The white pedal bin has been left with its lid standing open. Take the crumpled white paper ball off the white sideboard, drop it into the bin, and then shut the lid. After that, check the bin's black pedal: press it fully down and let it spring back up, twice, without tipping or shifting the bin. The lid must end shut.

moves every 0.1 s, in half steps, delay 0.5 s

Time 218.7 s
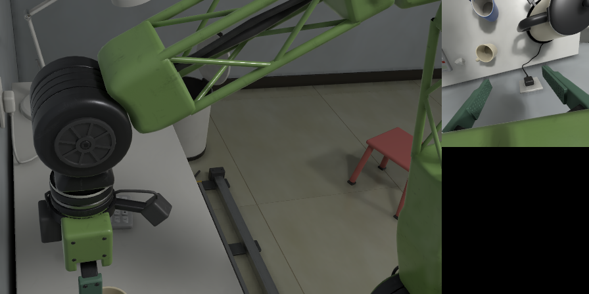C536 R471641356500600500529500404104e572531387

hold
B500500496
B500500485
B500500470
B500500455
B500500444
B500500436
B500500430
B500500428
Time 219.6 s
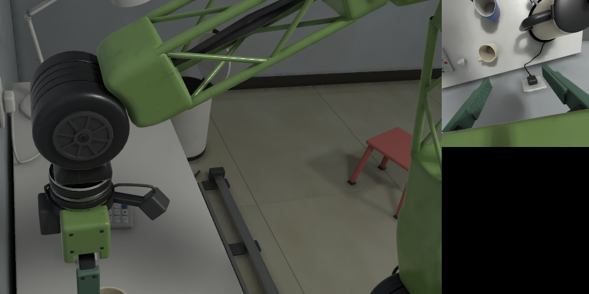C536 R470641360500600500526500403104e572531388

B500500430
B500500435
B500500443
B500500453
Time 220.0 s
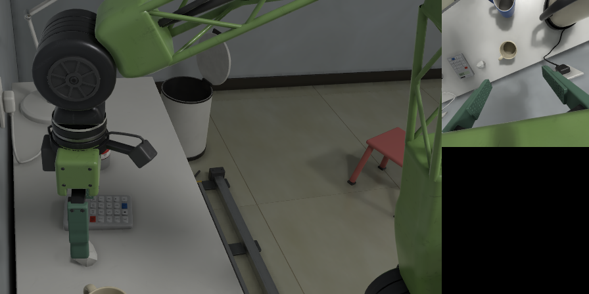C536 R465641388500600500509500400104e570531396

B500500467
B500500482
hold
hold
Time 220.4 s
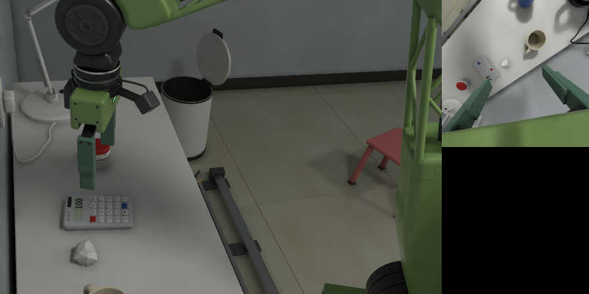C536 R465641421500600500488500401104e570531408

hold
hold
hold
R500502500
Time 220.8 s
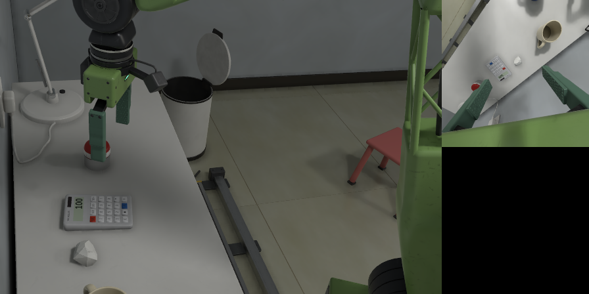C536 R467641434500600500479500402104e571531413

R500510500e500510500
R500522500e500524500
R500534500e500536500
R500542500e500540500
R500552500e496542501
R500550500e496542501
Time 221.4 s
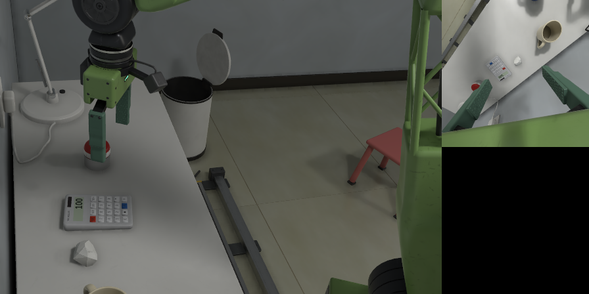C536 R467642434500600500480500402104e571531413

R500544500e498542499
R500540500e500542500
R500540500e500542500
R500542500e500542500
